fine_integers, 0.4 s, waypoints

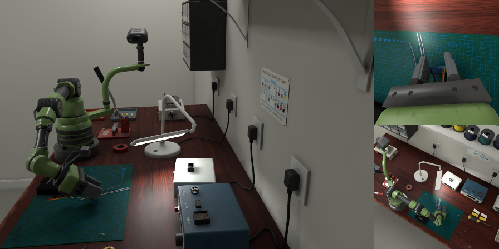R 378 -178 47, 40 68 -61, 86 -50 0, 33. Camera 1152 -668 543, -61 73 -32, 77 64 -2
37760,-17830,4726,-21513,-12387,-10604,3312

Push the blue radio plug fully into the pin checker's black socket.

46123,-7588,10132,-22387,-10662,-10682,47
